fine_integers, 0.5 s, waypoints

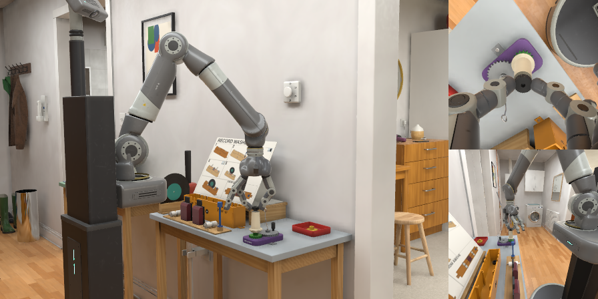R 402 -277 141, 0 0 -100, -72 69 0, 20, tips 0 -23 176, 30 100 173, 0 20 178, -30 100 173. Camera -768 -1559 501, 62 78 -9, 78 -63 -1
40155,-27746,14055,12360,-28840,47,1966,0,-2273,17583,3034,9980,17338,0,2022,17792,-3034,9980,17348

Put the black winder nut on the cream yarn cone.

40183,-27667,13958,21742,-22626,63,2733,0,-2723,17602,3034,9985,17332,0,2310,17813,-3034,9986,17342
